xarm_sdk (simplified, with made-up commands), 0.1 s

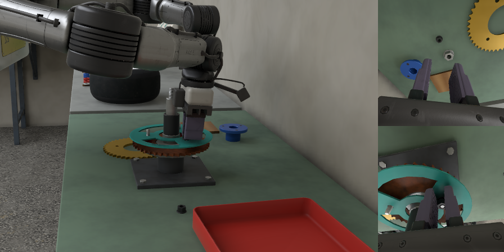R 502 -180 110, -7 -1 -100, 13 -99 0, 14. L 534 45 161, 0 0 -100, -92 38 0, 30. Base. Camera 419 -1238 418, 7 96 -27, 100 -6 3
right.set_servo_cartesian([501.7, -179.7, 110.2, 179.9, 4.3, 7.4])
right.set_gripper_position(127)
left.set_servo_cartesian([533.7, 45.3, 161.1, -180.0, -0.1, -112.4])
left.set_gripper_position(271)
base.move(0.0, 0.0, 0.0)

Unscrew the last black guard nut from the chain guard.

right.set_servo_cartesian([501.8, -179.7, 110.2, 179.9, 4.3, 7.3])
right.set_gripper_position(262)
left.set_servo_cartesian([533.8, 45.3, 161.2, -180.0, -0.1, -112.4])
base.move(0.0, 0.2, 0.0)
